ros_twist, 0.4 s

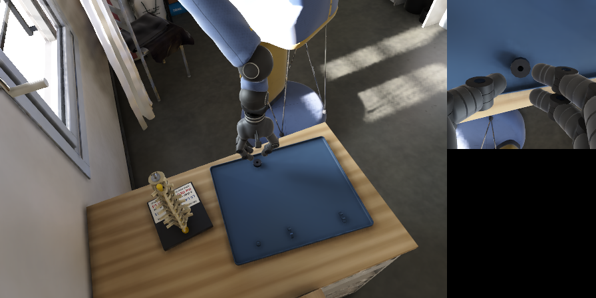R 359 -706 84, 0 -1 -100, -75 -66 0, 26, tips 0 -28 177, 15 20 178, -15 20 178. Base. Camera 742 -1154 935, -46 37 -81, 74 67 -11

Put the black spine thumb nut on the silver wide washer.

twist: {linear: {x: 0.000, y: 0.001, z: -0.004}, angular: {x: 0.00, y: 0.00, z: 0.00}}
gripper: {position: 0.018}
thumb: {thumb_x: 0.000, thumb_y: 0.016, thumb_z: 0.003}
index: {index_x: 0.000, index_y: 0.002, index_z: 0.003}
middle: {middle_x: 0.000, middle_y: 0.003, middle_z: 0.003}
cmd_vel: {linear: {x: 0.000, y: 0.000}, angular: {z: 0.000}}
